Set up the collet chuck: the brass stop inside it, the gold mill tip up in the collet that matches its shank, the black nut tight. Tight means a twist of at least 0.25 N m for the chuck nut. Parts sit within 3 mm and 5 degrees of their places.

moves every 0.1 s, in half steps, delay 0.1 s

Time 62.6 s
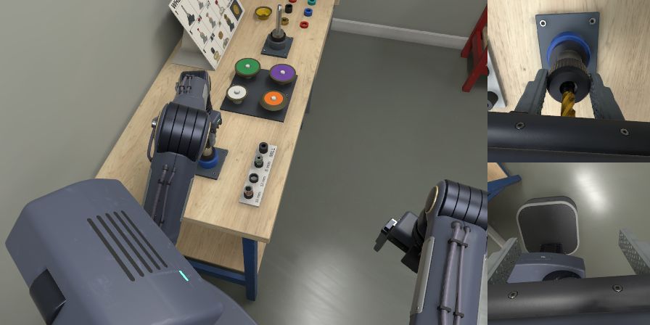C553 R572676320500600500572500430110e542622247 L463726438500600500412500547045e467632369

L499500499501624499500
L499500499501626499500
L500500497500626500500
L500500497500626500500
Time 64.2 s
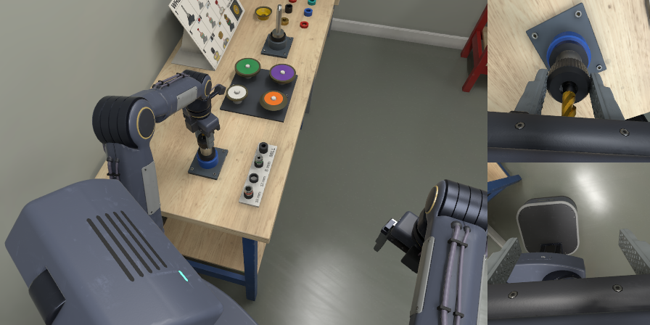C553 R572676320500600500572500430110e542623247 L463727439500600501570500429045e440630373

L500500497500626500500
L500500497500626500500
L500500497500628500500
L499500499500626500500
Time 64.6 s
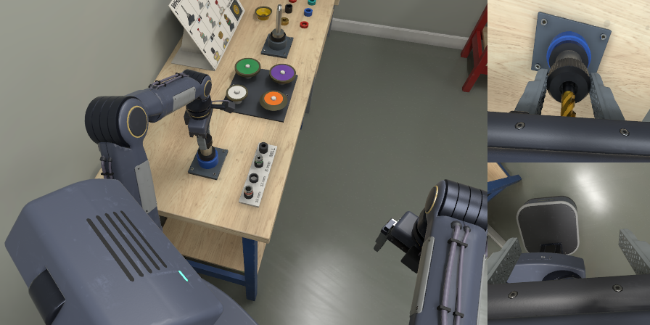C553 R572676320500600500572500430110e542623247 L463727438500600500476500403045e436631374

L499500499500626500500
L499500499500624500500
L499500499500626500500
L499500499500626500500
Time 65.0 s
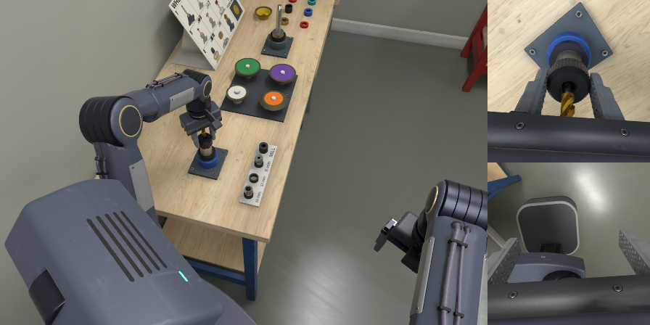C553 R572676320500600500572500430110e542623247 L463727438500600500415500447045e432632375

L499500499500606500500
L499500499500582500510
L500500497500548500508
hold
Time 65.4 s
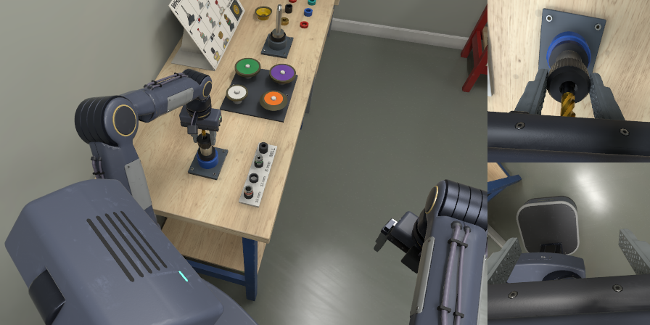C553 R572676320500600500572500430110e542623247 L463727438500600500403500525045e430633376

hold
L500498497500500500500
L499498499
hold
hold
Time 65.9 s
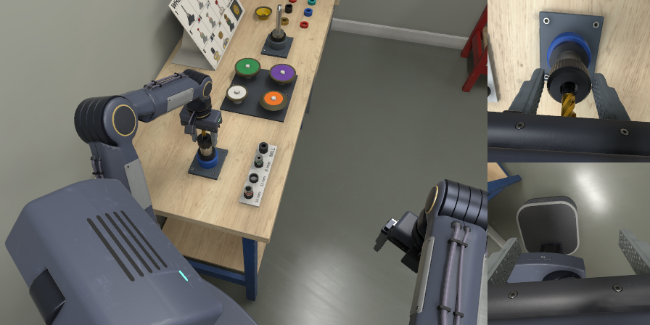C553 R572676320500600500572500430110e542623248 L463727438500600500404500529053e429633376

L499498499500460500500
L500498497500418500500
L501498499501390501500
L500498497501380501500
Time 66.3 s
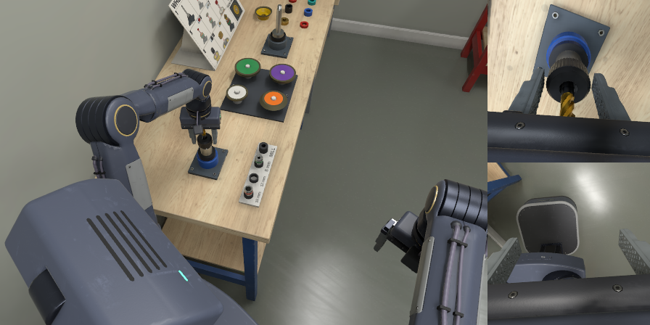C553 R572676320500600500572500430110e542623247 L463727438500600499400500493053e430633376

L500498497500374500500
L499498499501376499500
L499498499500372500500e524494495
L500498497500374500500
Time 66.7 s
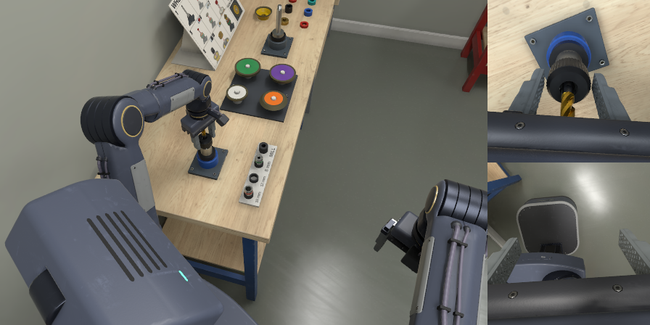C553 R572676320500600500572500430110e542623247 L463727439500600500443501418053e433632375

L501498499500376500500
L499498499500374500500
L499498499500372500500
L500498497500376500500
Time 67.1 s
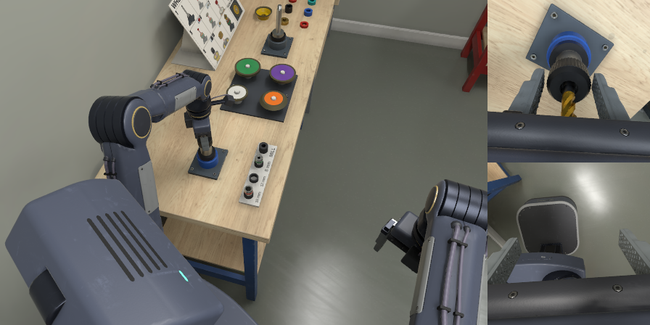C553 R572676320500600500572500430110e542623247 L463727439500600500527500404053e438631374

L500500497500374500500
L500500497500374500500
L500498497500376500500
L500498497500372500500
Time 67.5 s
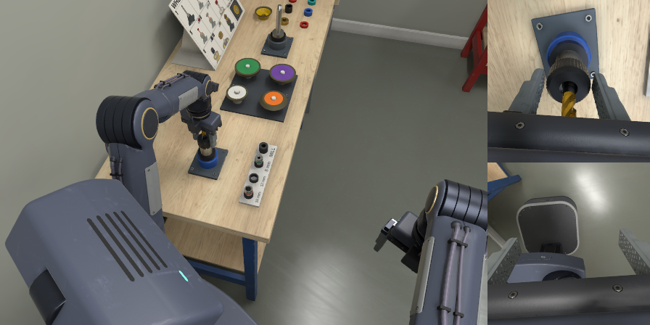C553 R572676320500600500572500430110e542623247 L463727438500600500592500461053e441630373

L499498499500374500500
L499498499500374500500
L499498499500374500500
L500498497500374500500
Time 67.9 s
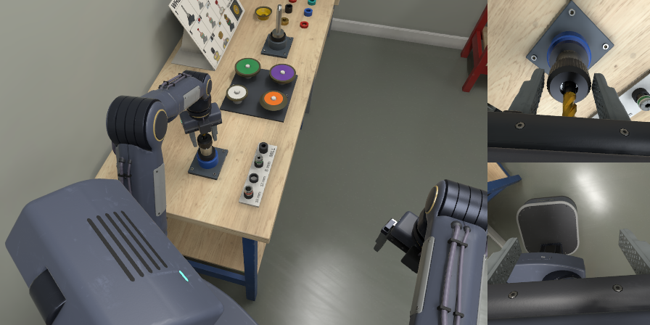C553 R572676320500600500572500430110e542623247 L463727438500600500588500547053e446629372

L500498497501376499500
L500498497501374499500
L499500499500374500500e542504495
L499500499500374500500
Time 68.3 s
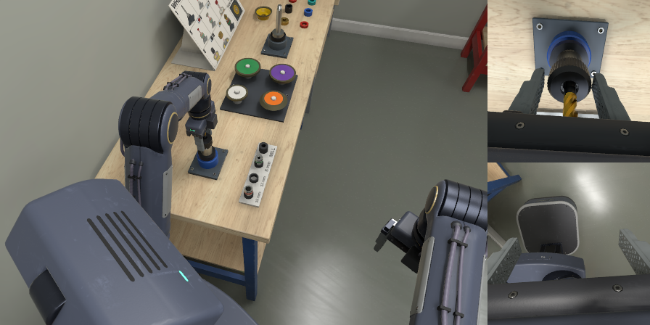C553 R572676320500600500572500430110e542623247 L463727438500600500519500598053e452629371

L501498499500376500500
L500498497500374500500
L499498499500374500500
L499498499500376500500
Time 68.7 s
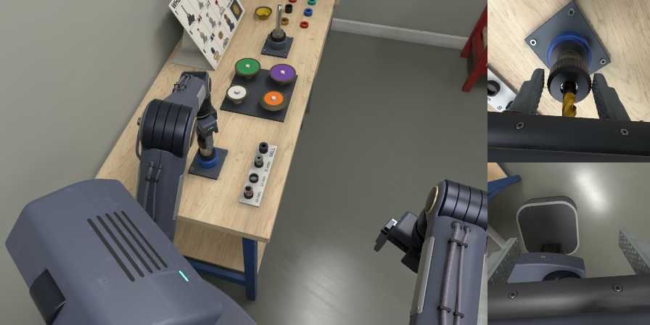C553 R572676320500600500572500430110e542623247 L463727438500600500436500576053e461630370

L500498497500386500500
L500500497500398500482e562522495
L499500499500438500500
hold
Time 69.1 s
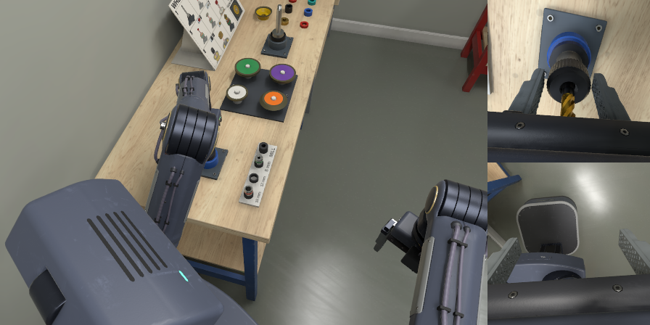C553 R572676320500600500572500430110e542623247 L463727438500600500401500510053e471633368

hold
L500498497500500500500
hold
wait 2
L500498497500508500500e514506499
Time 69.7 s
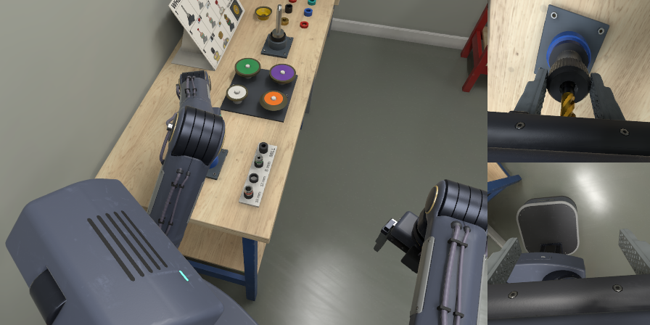C553 R572676320500600500572500430110e542623247 L463727439500600500400500506046e473635368

L500498497500524500500e517508499
L500498497500562500500
L500498497500602500500
L500498497500624500500
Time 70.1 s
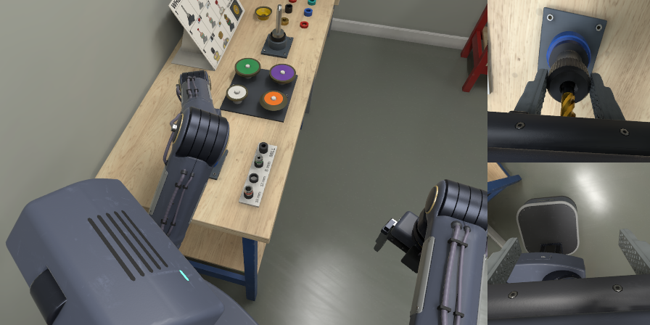C553 R572676320500600500572500430110e542623247 L463727438500600500403500525045e474635368

L500498497501628499500
L500498497501628499500
L500498497500626500500
L500498497500626500500
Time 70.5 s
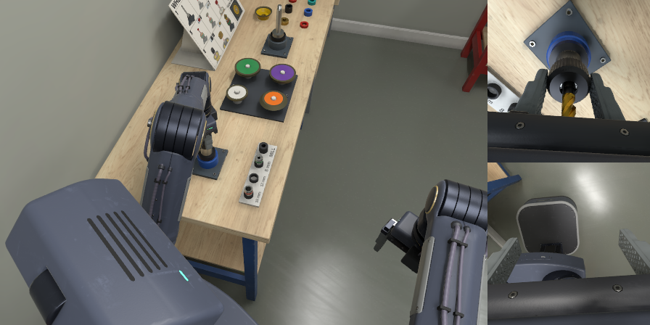C553 R572676320500600500572500430110e542623247 L463727438500600500458500591046e464631369

L500498497500626500500
L500498497499626499500
L500498497499626499500
L500498497499628499500
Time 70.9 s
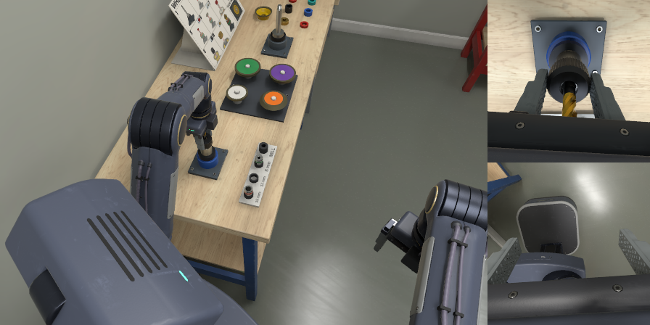C553 R572676320500600500572500430110e542623247 L463727438500600501545500589046e455630370

L500498497500628500500
L500498497500626500500
L500498497500626500500
L500498497500626500500
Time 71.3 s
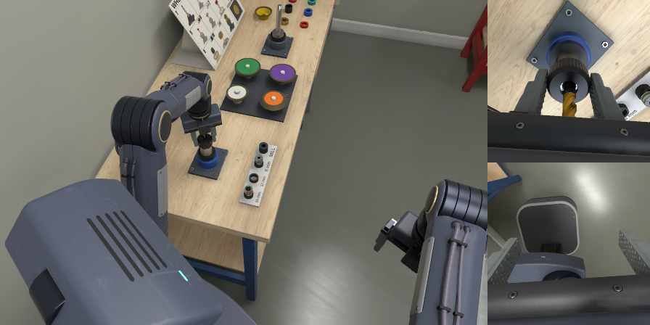C553 R572676320500600500572500430110e542623247 L463727438500600501598500520045e447629372

L500498497500626500500
L500498497500626500500
L500498497500626500500
L500498497500628500500
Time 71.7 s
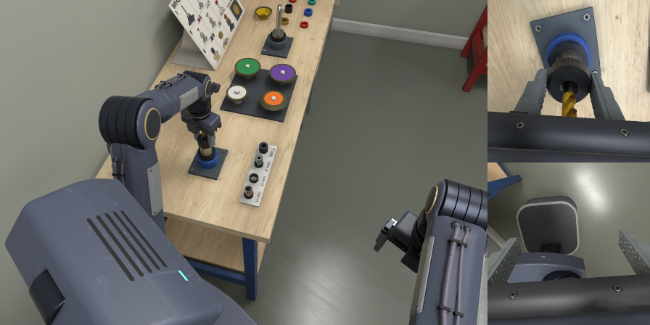C553 R572676320500600500572500430110e542623247 L463727438500600500577500437045e442630373

L500498497500628500500
L500498497500628500500
L500498497500626500500
L500498497500626500500
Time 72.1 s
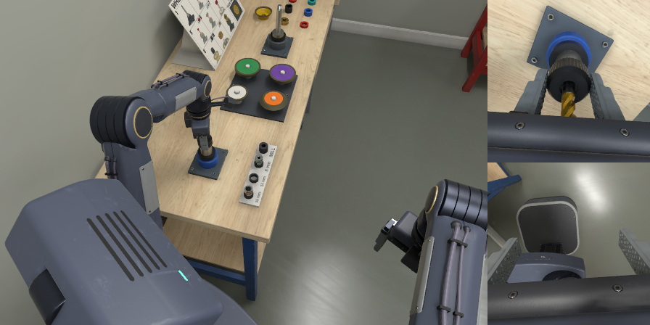C553 R572676320500600500572500430110e542623247 L463727438500600500497500400045e438631374

L500498497501628501500
L500498497501628501500
L500498497500622500500
L500498497500602500500
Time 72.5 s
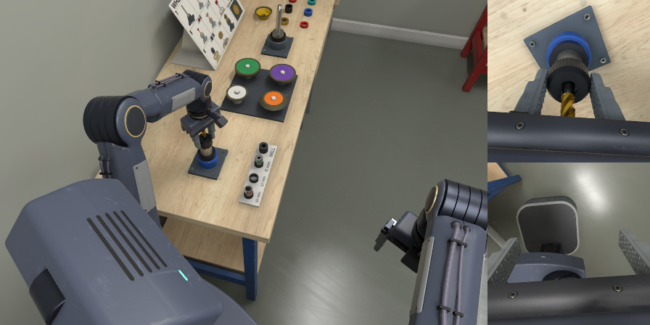C553 R572676320500600500572500430110e542623247 L463727439500600500421500439046e434632375

L500498497500574500500
L500498497500558500500
L500498497500552500500
L500498497500536500500
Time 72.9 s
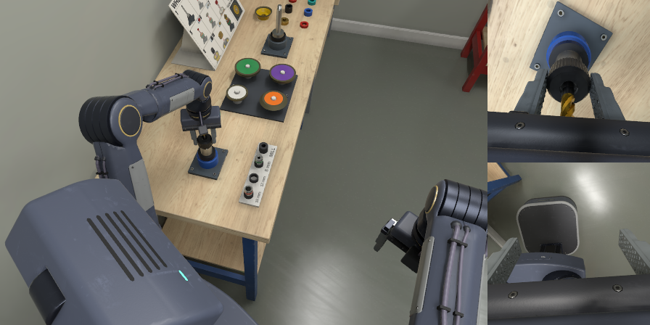C553 R572676320500600500572500430110e542623247 L463727439500600500400500493045e432632376

hold
hold
hold
L500498497500502500511
hold
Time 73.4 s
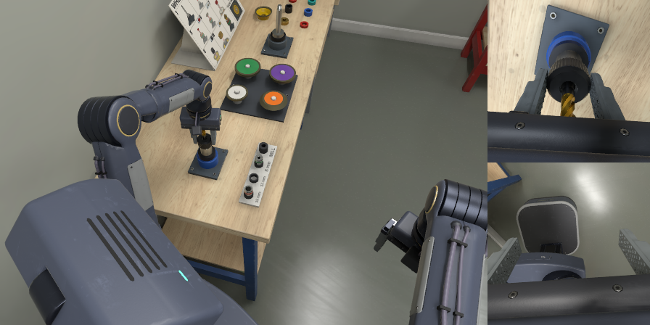C553 R572676320500600500572500430110e542623247 L463727439500600500400500508045e431633376

hold
hold
hold
hold
L499486499500500500513
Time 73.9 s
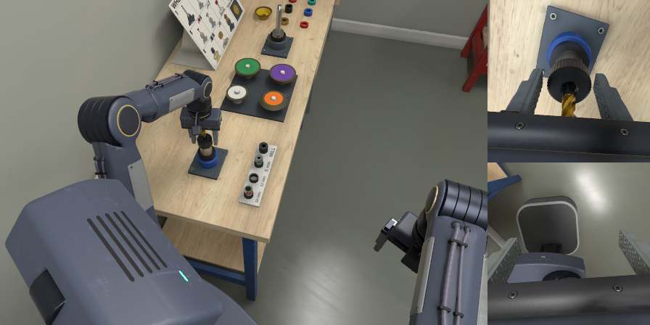C553 R572676320500600500572500430110e542623247 L463727438500600500400500509056e431633376

L499466499
L499438499
L500414497
L498396493
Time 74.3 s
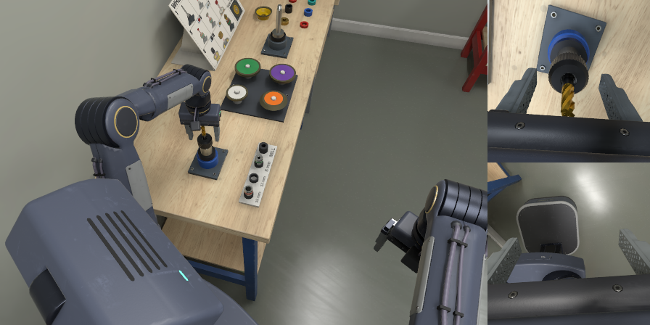C553 R572676320500600500572500430110e542623247 L463721439500600500400500509069e431631374

L496392483
L493404466500488500500
L489436444500464500500
L486462427500446500500
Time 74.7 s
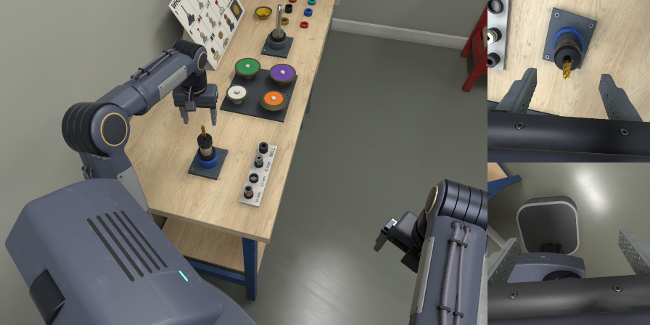C553 R572676320500600500572500430110e542623247 L462700435500600500400500506069e428627366

L484480417500442500500
L484488426500450500500
L489494444499464499500
L494496465497478500500
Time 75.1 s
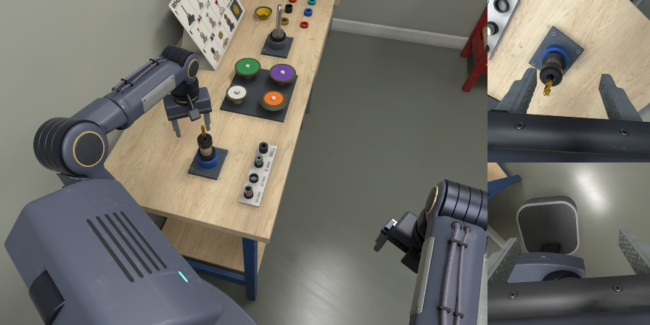C553 R572676320500600500572500430110e542623248 L459695421500600501405500470069e422623352

hold
L498498496
hold
hold
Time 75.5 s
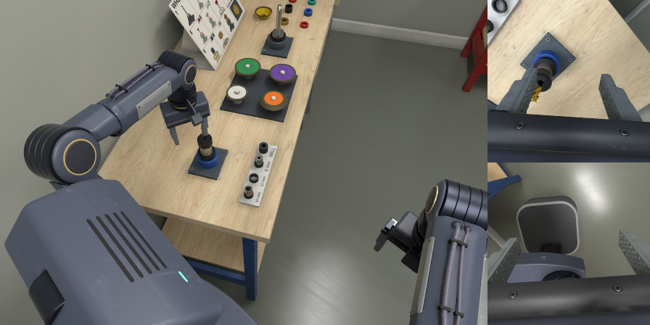C553 R572676320500600500572500430110e542623248 L458695416500600500408500460069e421622349

hold
hold
hold
hold
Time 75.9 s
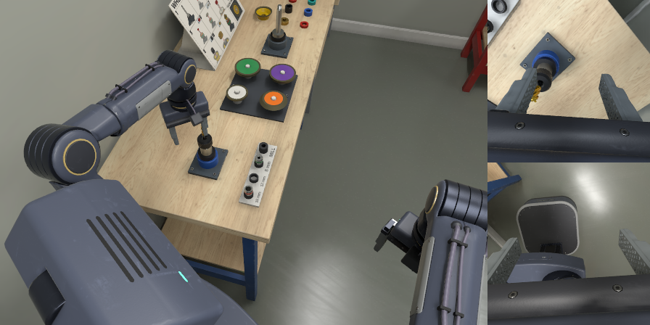C553 R572676320500600500572500430110e542623248 L458695416500600500408500460069e421622349

hold
hold
hold
hold
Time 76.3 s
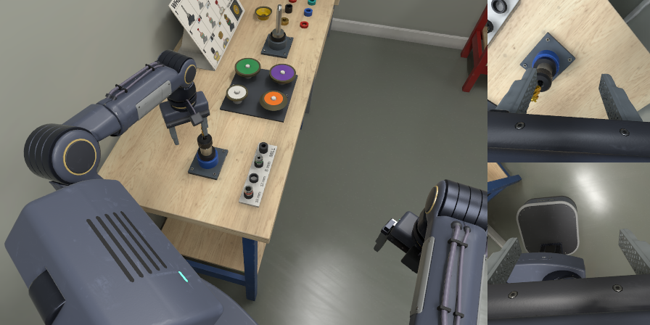C553 R572676320500600500572500430110e542623248 L458695416500600500408500461069e421622349

done
